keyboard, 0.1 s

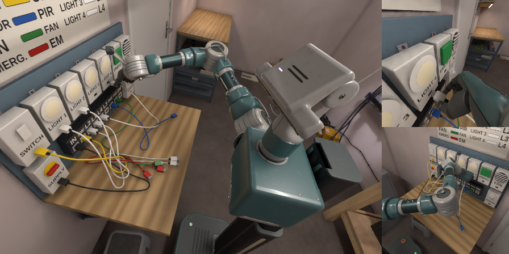R -264 487 716, -58 81 3, 6 1 100, 8, tips 17 30 124, 15 63 125, 7 45 62, -10 43 56, -22 42 51. Base. Camera 738, 11 71 70, 99 -15 0

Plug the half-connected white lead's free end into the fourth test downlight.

> a1 i1 l1 x8
